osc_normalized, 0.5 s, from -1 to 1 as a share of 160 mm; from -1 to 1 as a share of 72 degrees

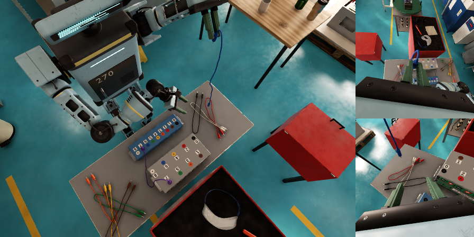R 419 193 245, 52 47 -71, 69 -73 2, 60. L 444 264 706, 68 -17 -71, -25 -97 0, 11. Base. Camera 734 -132 1149, -29 26 -92, 63 77 2

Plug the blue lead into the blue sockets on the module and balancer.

[0.000, 0.000, 0.000, 0.000, 0.000, 0.000, -0.09, 0.000, 0.000, 0.000, 0.000, 0.000, 0.000, 0.99, 0.000, 0.000, 0.000]
